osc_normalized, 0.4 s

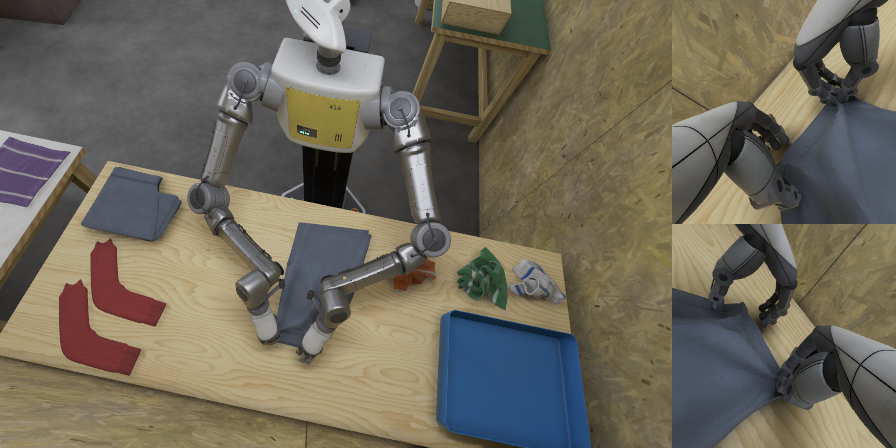R 729 -28 25, 1 0 -100, 87 50 1, 0, tips 19 54 130, 20 67 136, 6 57 137, -11 53 131. L 738 102 29, -3 1 -100, -92 38 4, 62, tips 12 -12 134, 25 -90 135, 7 -90 135, -11 -90 131. Base. Camera 823 118 1150, -43 -1 -90, -18 98 8

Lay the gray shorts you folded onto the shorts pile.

[0.000, 0.000, 0.000, 0.000, 0.000, 0.000, 1.00, 0.000, 0.000, 0.000, 0.000, 0.000, 0.000, 0.000, 0.000, 0.000, 0.000, 0.000, 0.000, -0.003, 0.000, -0.033, 0.000, 0.000, 0.000, -0.19, 0.000, 0.000, 0.000, 0.000, 0.000, 0.000, 0.000, 0.000, 0.000, 0.000, 0.000, 0.000, 0.000, 0.000, 0.000]
